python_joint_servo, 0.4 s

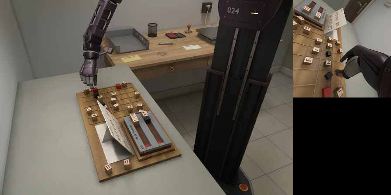R joints 37 84 -100 69 14 31 56, 294 -514 87, 0 0 -100, 90 43 0, 16, tips 12 19 104, 13 59 106, 5 37 62, -8 34 55, -18 32 50. Torso joints 821. Base. Camera 874 130 591, -70 -44 -56, -54 84 0
arm.servo_j([0.638, 1.474, -1.737, 1.203, 0.236, 0.547, 0.986])
arm.gripper.move(0.016)
arm.move_thumb(0.012, 0.019, 0.104)
arm.move_index(0.013, 0.059, 0.106)
arm.move_middle(0.005, 0.037, 0.062)
arm.move_ring(-0.008, 0.034, 0.055)
arm.move_little(-0.018, 0.032, 0.050)
torso.move(0.821)
base.move(0.000, 0.000, 0.000)

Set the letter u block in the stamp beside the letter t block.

arm.servo_j([0.472, 1.458, -1.680, 1.093, 0.790, 0.397, 0.942])
arm.move_index(0.013, 0.060, 0.106)
arm.move_ring(-0.009, 0.034, 0.055)
